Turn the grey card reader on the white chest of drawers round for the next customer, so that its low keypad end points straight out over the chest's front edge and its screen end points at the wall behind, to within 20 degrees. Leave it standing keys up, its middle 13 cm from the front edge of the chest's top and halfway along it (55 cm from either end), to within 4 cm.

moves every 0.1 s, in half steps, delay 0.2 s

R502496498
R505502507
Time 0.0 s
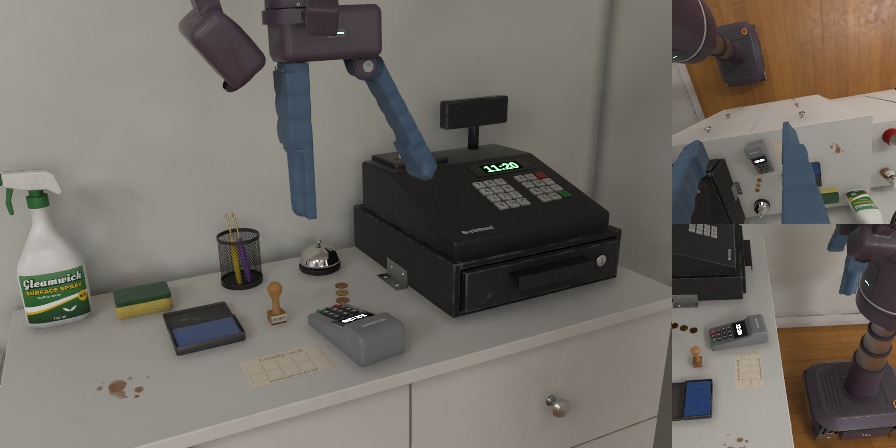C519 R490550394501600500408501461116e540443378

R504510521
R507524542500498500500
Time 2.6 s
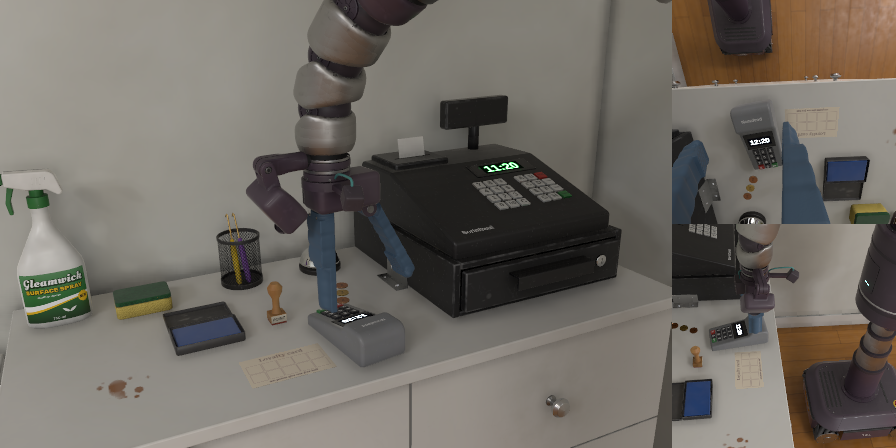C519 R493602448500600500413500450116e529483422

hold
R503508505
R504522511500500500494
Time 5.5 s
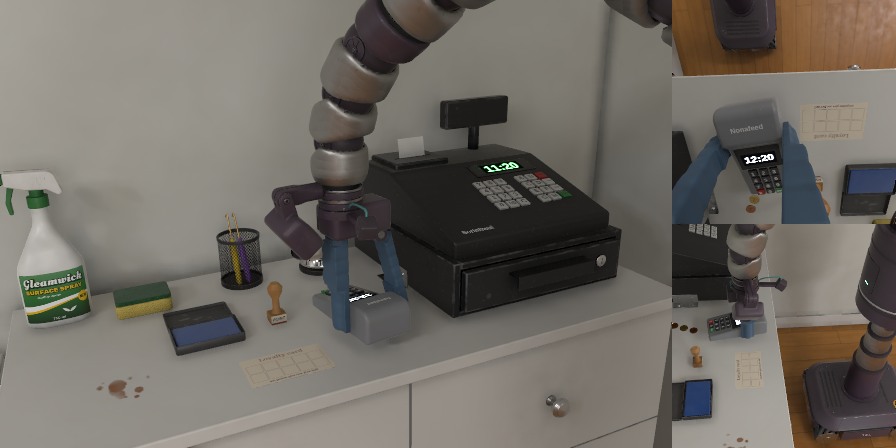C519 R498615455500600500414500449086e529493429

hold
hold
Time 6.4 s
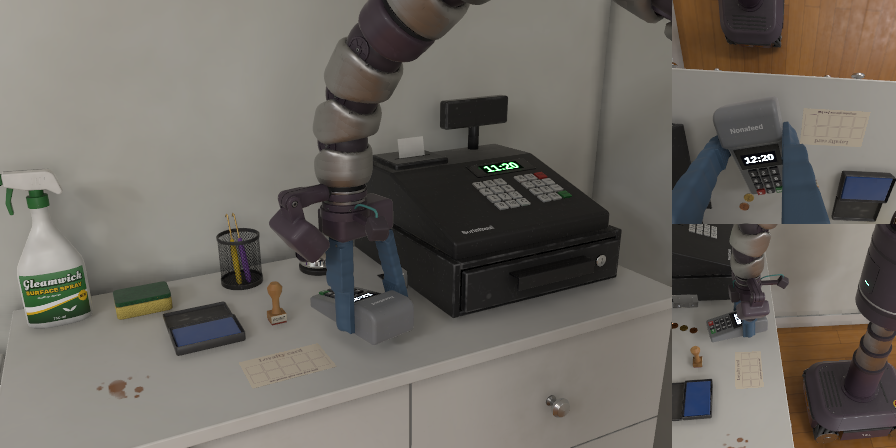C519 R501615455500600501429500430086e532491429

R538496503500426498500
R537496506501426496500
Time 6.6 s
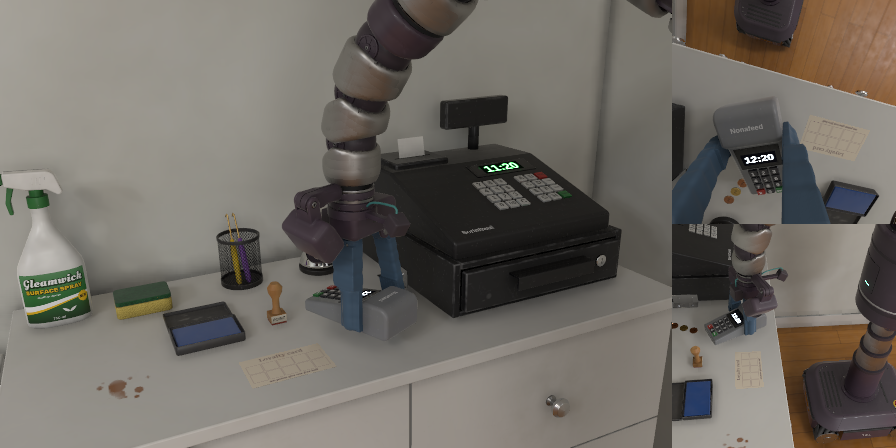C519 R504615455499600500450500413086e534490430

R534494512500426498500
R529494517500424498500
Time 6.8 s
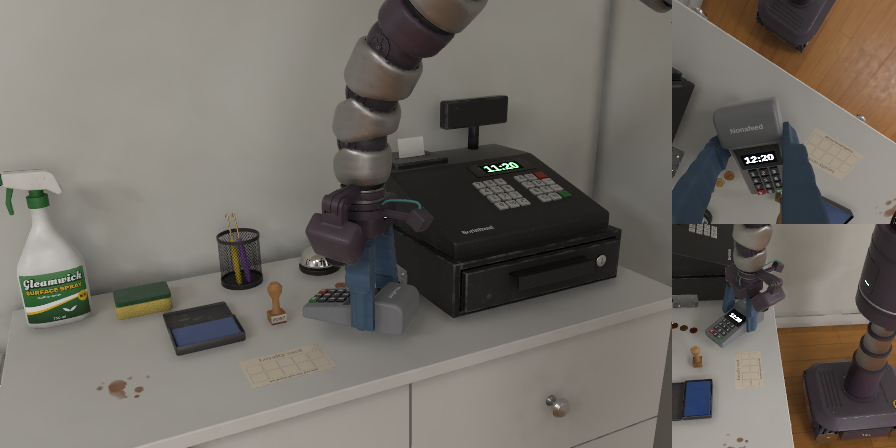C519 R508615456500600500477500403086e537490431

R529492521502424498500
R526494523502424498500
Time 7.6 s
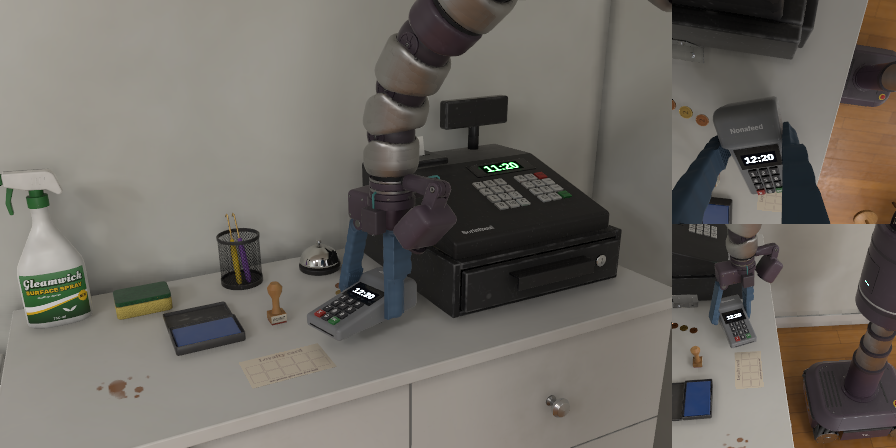C519 R516615466500600500576500435086e545492438

R495506528502424500500
R493510527502424500500
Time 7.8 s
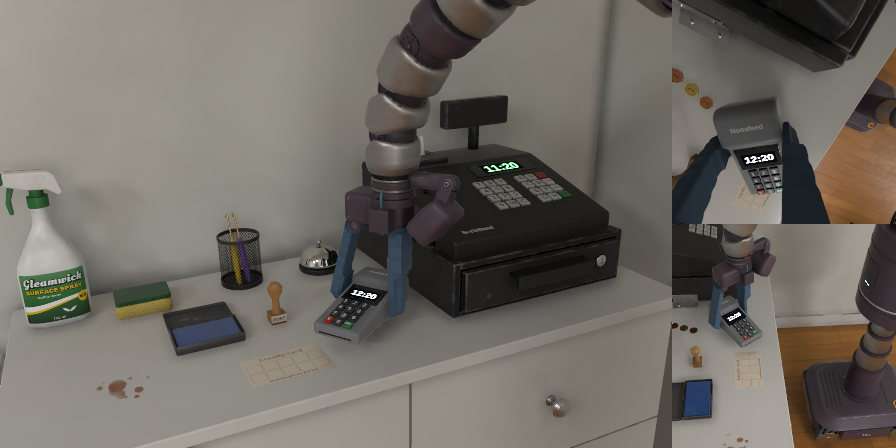C519 R517616469500600499591499459086e544494439

R489508529504428503500
R486508522504432503500
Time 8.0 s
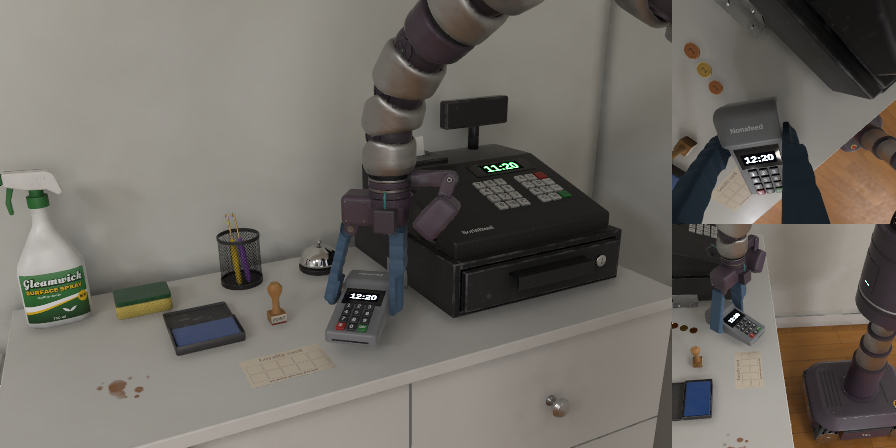C519 R516617472501600499599499488086e542497440

R489510514502446500500
R492510509502460500500
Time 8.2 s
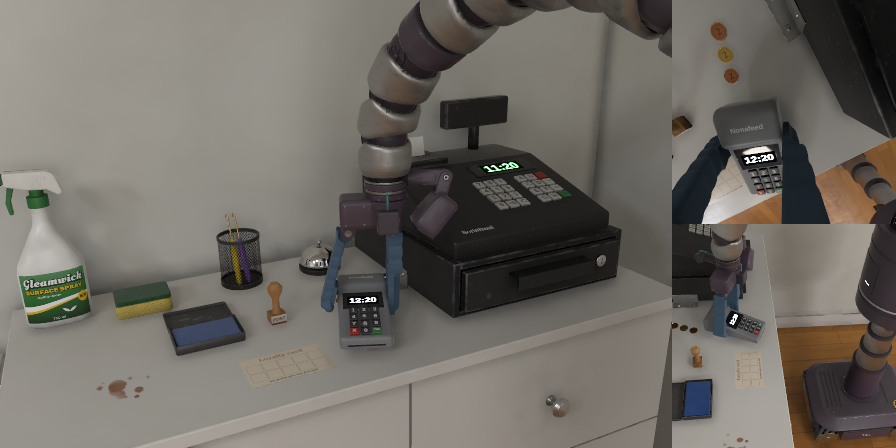C519 R514619475501600500599499515086e540499441

R495510505502480502500
R500510502
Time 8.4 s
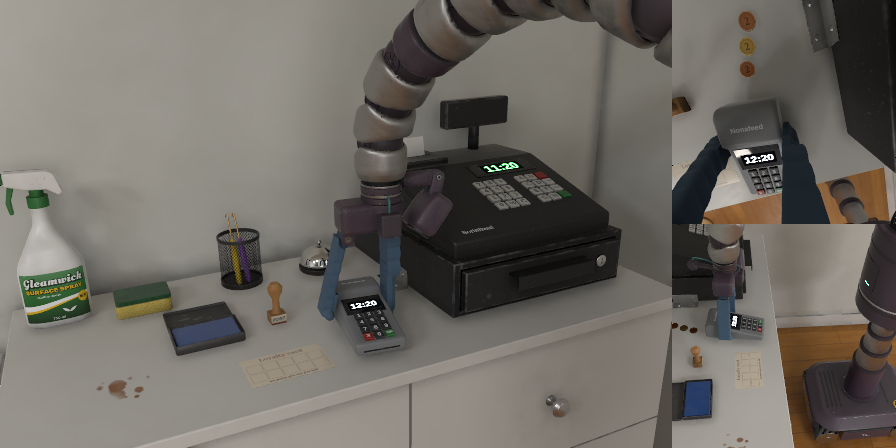C519 R513621476501600500593499536086e538501441

R502504500
hold
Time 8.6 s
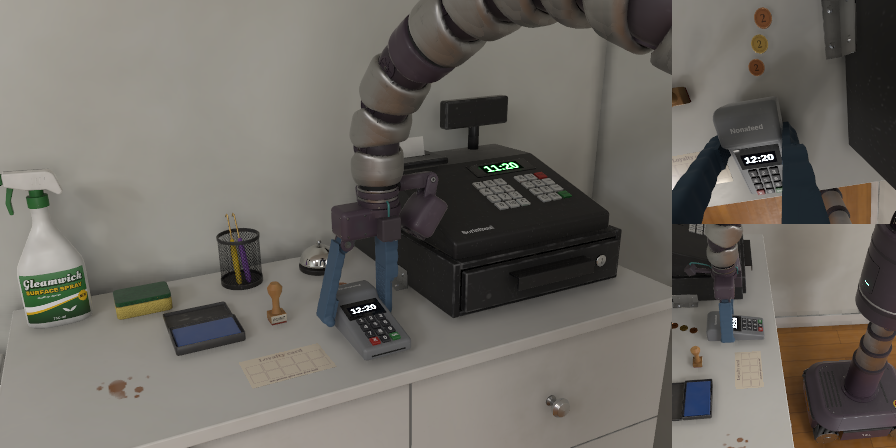C519 R512623477501600500592499539086e538502442

hold
R502498498500498502512
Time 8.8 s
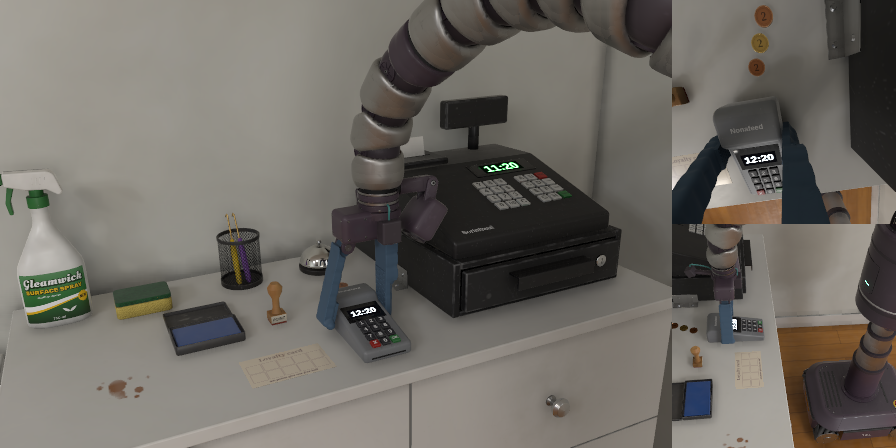C519 R512623477500600500592500539086e538503442

hold
hold
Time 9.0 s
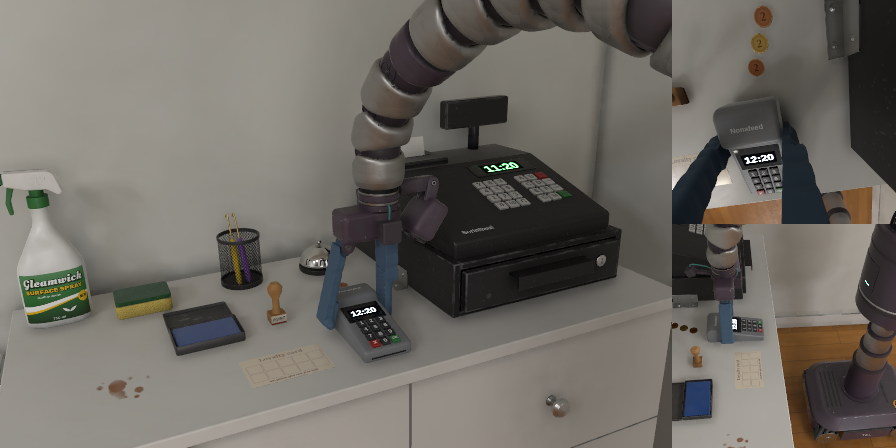C519 R512623477500600500592500539086e539503442

hold
R504496501500500500508
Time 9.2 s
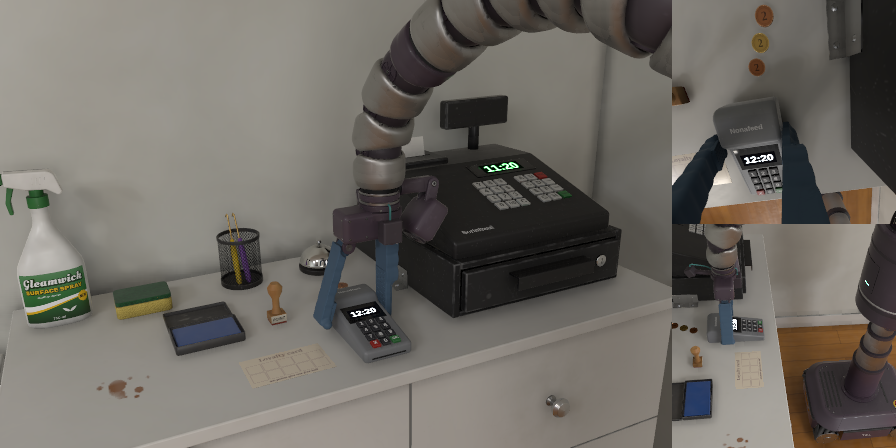C519 R512623477500600499592500539098e539503442

R508488501
R512474502
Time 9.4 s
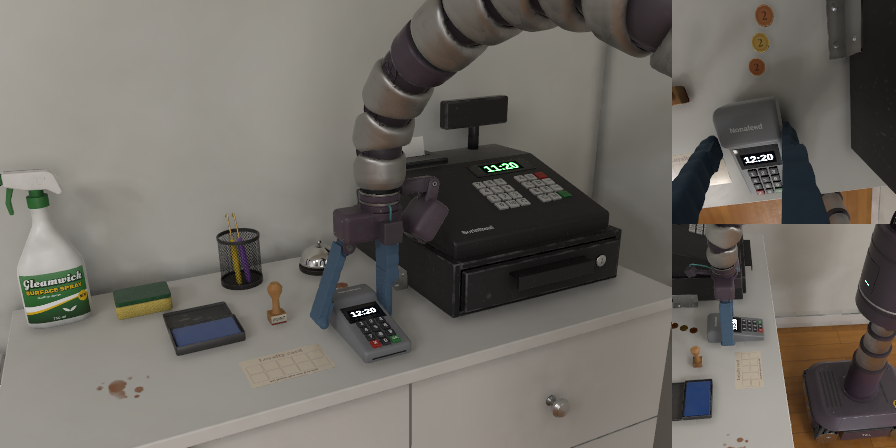C519 R513623477500600500592500539101e539503442

R510448500
R507422493
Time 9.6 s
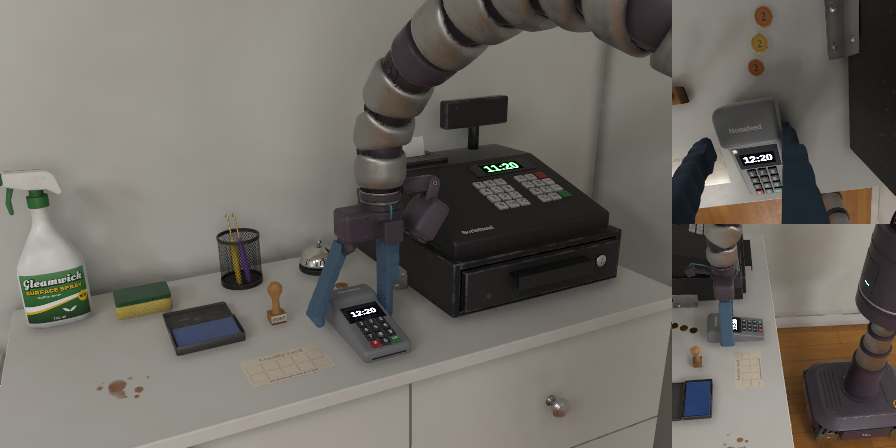C519 R513622477500600499592500539106e540501442

R510408479
R516410466
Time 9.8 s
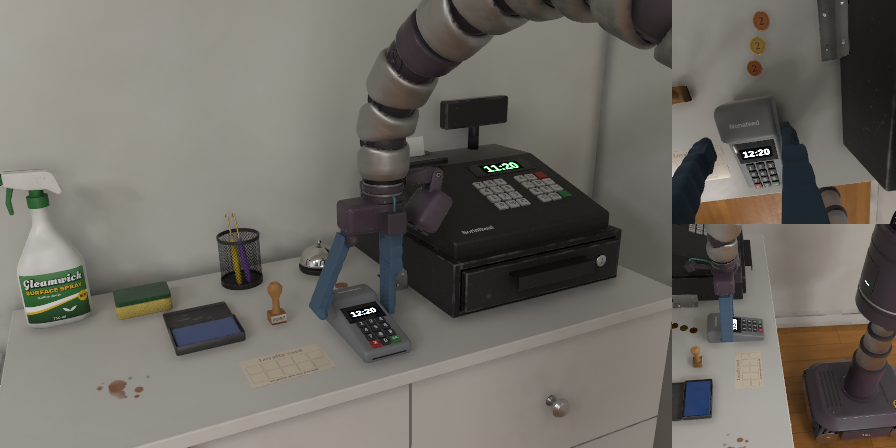C519 R514615477499600500592501539106e542494441

R519424463498500500500
R516444464
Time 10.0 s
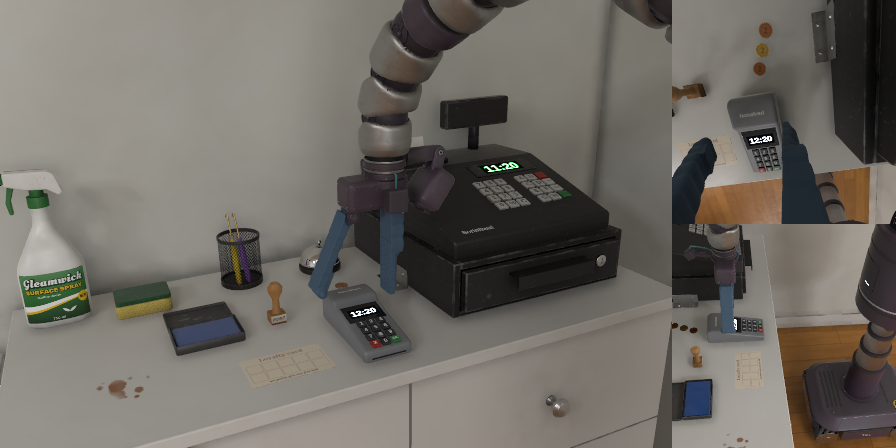C519 R515606475499600501592501539106e546485439

R512470476
hold
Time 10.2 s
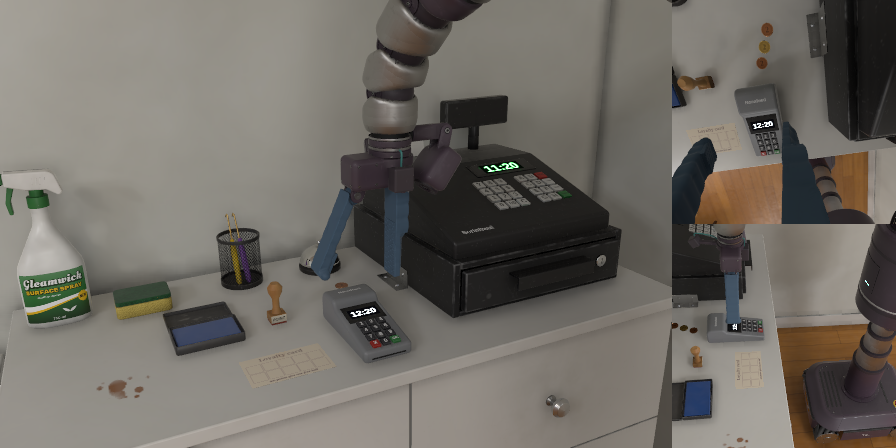C519 R517598471499600501592501539106e549479436

hold
hold
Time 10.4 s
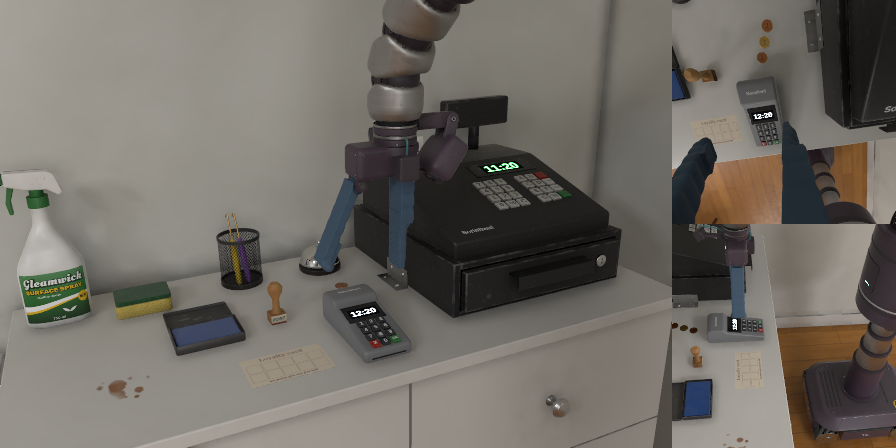C519 R517596469499600501592501539106e549478436

hold
hold
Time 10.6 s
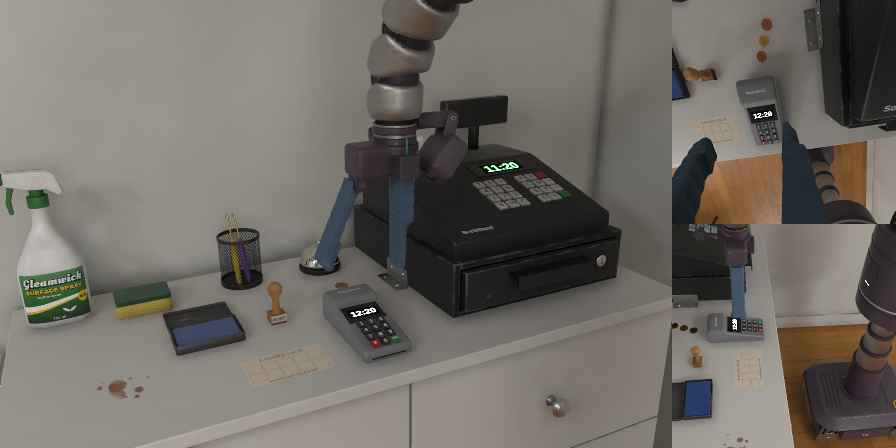C519 R517596469499600500592501539106e549478436

hold
R503496496
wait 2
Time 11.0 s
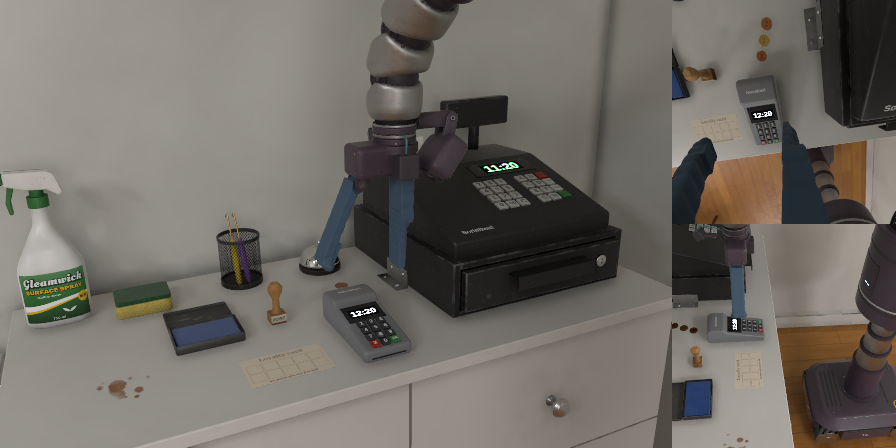C519 R517596469499600500592501539106e549478436

hold
hold
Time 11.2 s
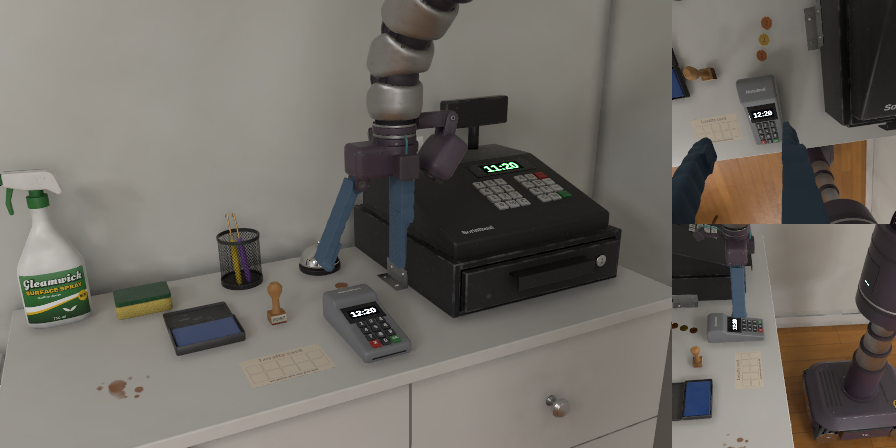C519 R517596469499600500592501539106e549478436

hold
hold
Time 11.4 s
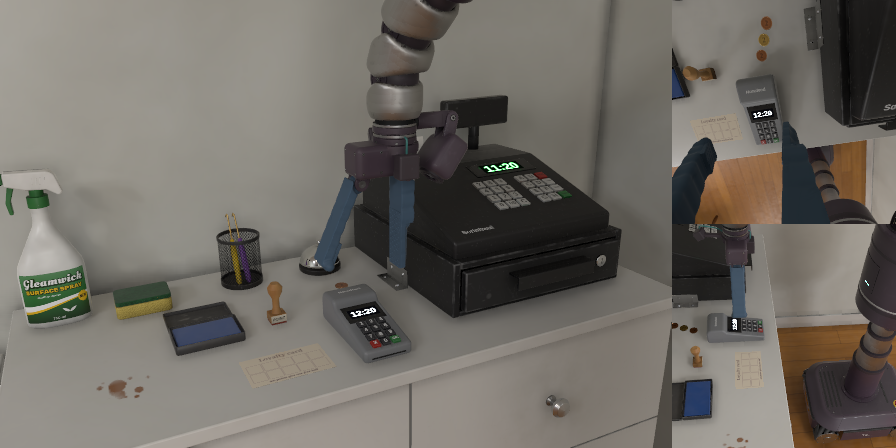C519 R517596469499600500592501539106e549478436

hold
hold
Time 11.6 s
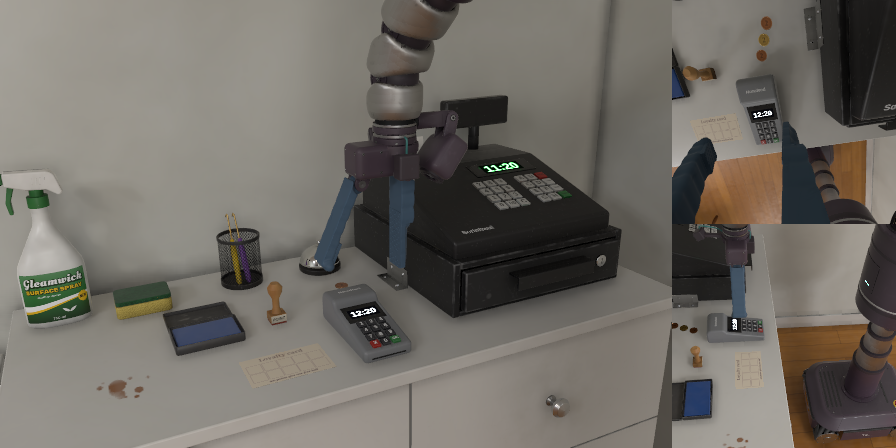C519 R517596469499600500592501539106e549478436

hold
hold
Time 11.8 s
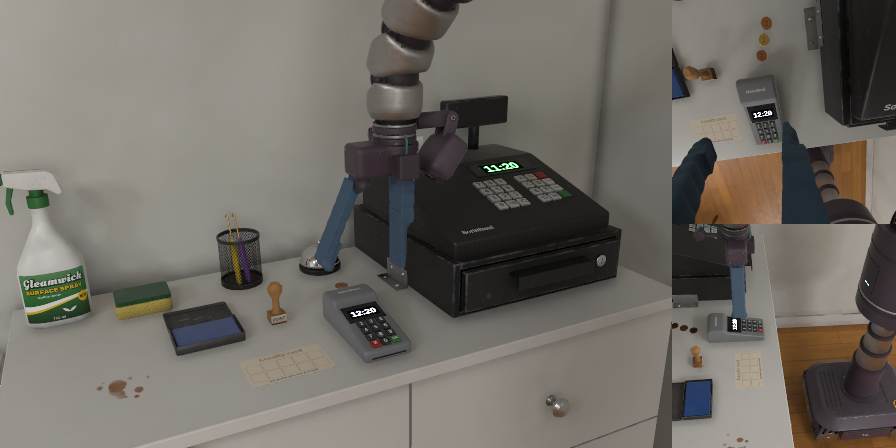C519 R517596469499600500592501539106e549478436

hold
hold
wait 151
done
